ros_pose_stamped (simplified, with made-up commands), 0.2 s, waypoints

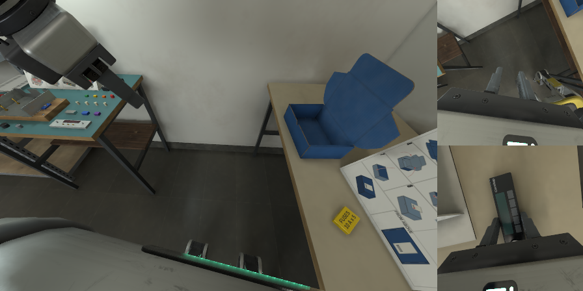R 238 -710 819, 40 8 -91, 18 -98 0, 45. L 299 210 1153, 39 -13 -91, -50 -86 -9, 33. Base. Head 12 52. Camera 114 16 1292, 61 13 -78, 20 -98 0
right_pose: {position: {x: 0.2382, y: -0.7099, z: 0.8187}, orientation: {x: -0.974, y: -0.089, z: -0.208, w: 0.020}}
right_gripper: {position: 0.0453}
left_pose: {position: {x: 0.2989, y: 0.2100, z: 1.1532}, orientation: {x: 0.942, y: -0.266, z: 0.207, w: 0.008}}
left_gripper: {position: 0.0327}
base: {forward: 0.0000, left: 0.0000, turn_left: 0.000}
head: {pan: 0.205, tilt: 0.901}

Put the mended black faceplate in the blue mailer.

right_pose: {position: {x: 0.2382, y: -0.7094, z: 0.8244}, orientation: {x: -0.974, y: -0.088, z: -0.208, w: 0.019}}
right_gripper: {position: 0.0358}
left_pose: {position: {x: 0.2986, y: 0.2102, z: 1.1533}, orientation: {x: 0.943, y: -0.259, z: 0.207, w: 0.011}}
base: {forward: -0.0007, left: 0.0000, turn_left: 0.000}
head: {pan: 0.206, tilt: 0.898}
